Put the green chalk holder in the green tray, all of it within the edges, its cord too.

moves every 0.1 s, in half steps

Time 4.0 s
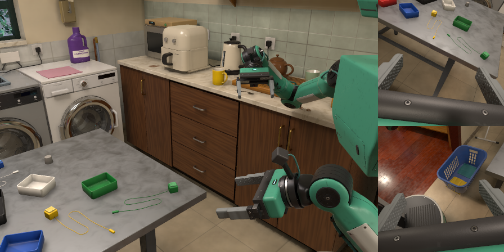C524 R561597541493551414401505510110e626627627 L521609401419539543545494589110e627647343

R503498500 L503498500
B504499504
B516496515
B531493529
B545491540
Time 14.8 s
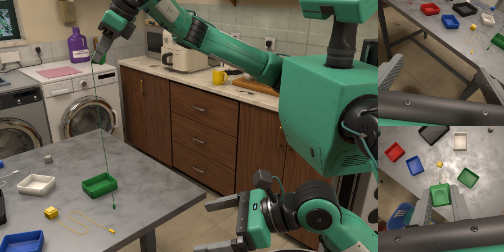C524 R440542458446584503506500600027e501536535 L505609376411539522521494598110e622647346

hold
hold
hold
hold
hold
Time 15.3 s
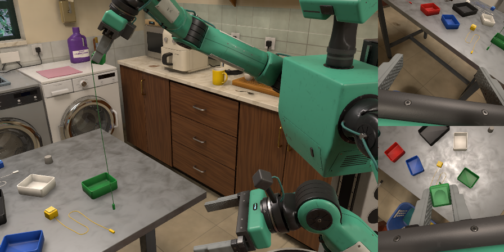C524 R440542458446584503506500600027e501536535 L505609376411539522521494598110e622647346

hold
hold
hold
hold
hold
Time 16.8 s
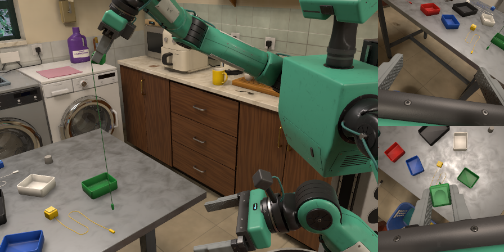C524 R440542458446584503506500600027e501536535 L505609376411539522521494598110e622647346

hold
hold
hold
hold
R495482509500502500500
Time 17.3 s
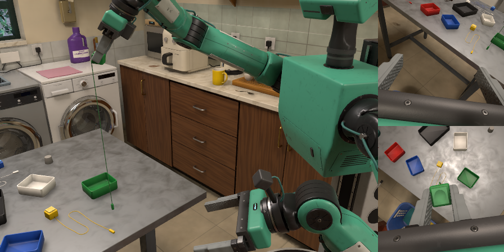C524 R440542458446584503506500600027e501536535 L505609376411539522521494598110e622647346

R486462517499504502500
R477446525500504503500
R472440531500504503500
R469442537500506503500
R470452540500506503500
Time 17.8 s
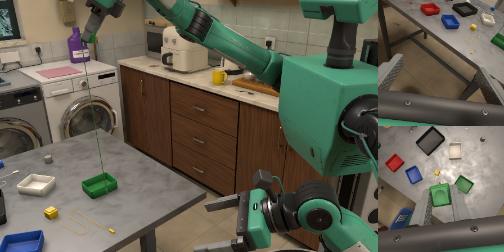C524 R433529465445583506510500599027e504530532 L505609376411539522521494598110e622647346

R474462544502506501500
R480470546500506500500
R490478546499506502500
R496488546499508502500
R497502544502508501500
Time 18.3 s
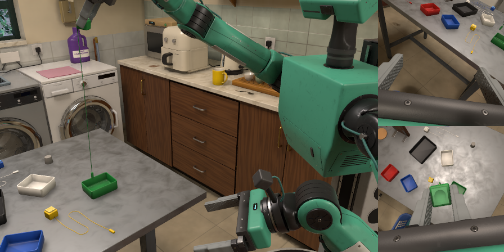C524 R429523475445583508515500599027e506527534 L505609376411539522521494598110e622647346

R498514540502508501500
R497526539500508500500
R493534536498508499500
R488542534500506500500
R480548530500506500500
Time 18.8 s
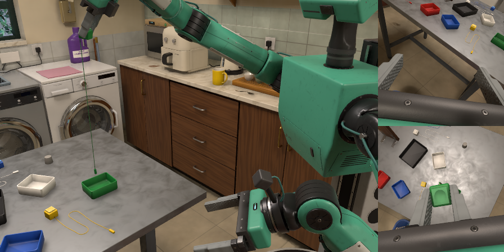C524 R426531484445583513522500598027e503531544 L505609376411539522521494598110e622647346

R477556528500508500500
R478564523498508499500
R488574518498508499500
R500580516500508497500
R510592516500506497500
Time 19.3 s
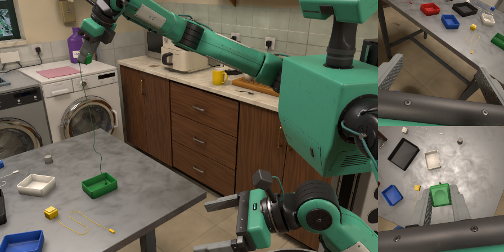C524 R422551490447583517530500595027e499541551 L505609376411539522521494598110e622647346

R516602516498506496500
R514608511498508493500
R509608508498508493500
R504608501498506493500
R500608500497506495500
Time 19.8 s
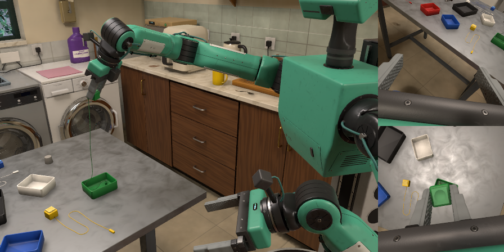C524 R424580491453586518536500593027e495556559 L505609376411539522521494598110e622647346

R497606497497506495500
R494608495497504495500
R494606495497504495500
R497606497498504496500
R500606500500504497500
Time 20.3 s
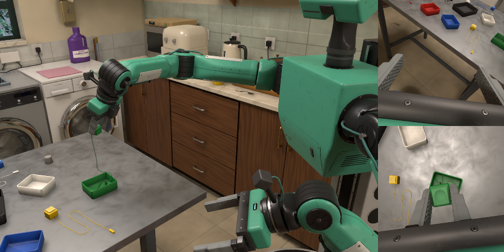C524 R422609490457588519540500592027e492570559 L505609376411539522521494598110e622647346

R502606501498502499500
R496606502498502499500
R486606504498500499500
R481606505
R478602505
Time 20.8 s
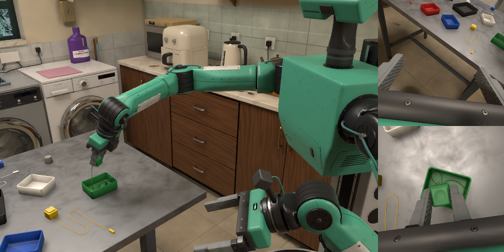C524 R418638490459589519541500591027e492585558 L505609376411540522521494598110e622647346

R485586506
R493566505
R500540503
R502520501
R502504501
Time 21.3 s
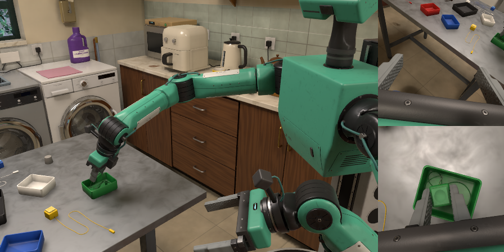C524 R417651490459589519541500591027e492592556 L505609376411539522521494598110e622647346

hold
hold
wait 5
R499502504
R498508506
R499522507
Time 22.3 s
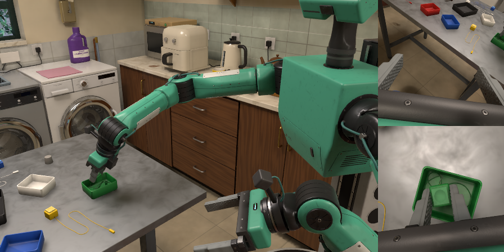C524 R416652491459589519541500591027e492593556 L505609376411539522521494598110e622647346

R502530504
R502532501
R502526501
R502518501
R503510503
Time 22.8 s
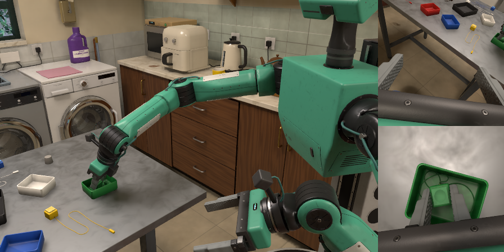C524 R416660491458589519541500591027e493597555 L505609376411539522521494598110e622647346

R503504503
hold
hold
hold
hold
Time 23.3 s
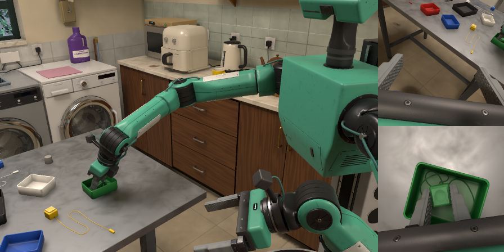C524 R416660491458589519541500591027e493597555 L505609376411539522521494598110e622647346

R500500503
hold
hold
hold
hold
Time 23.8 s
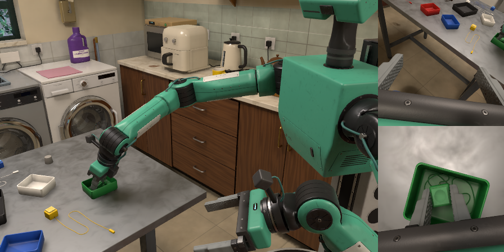C524 R416661491458589519541500591027e493597555 L505609376411539522521494598110e622647346

R503500503500500500512
hold
R500498503
hold
R502492501
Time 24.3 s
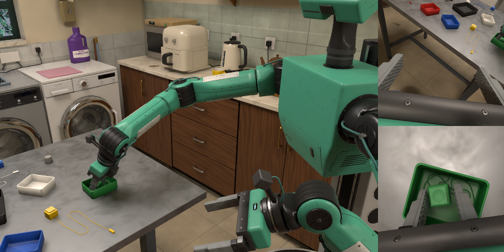C524 R416661491459589519541500591039e493597555 L505609376411539522521494598110e622647346

R504482501
R507464501
R514440496
R526422490500500500525
R542416483
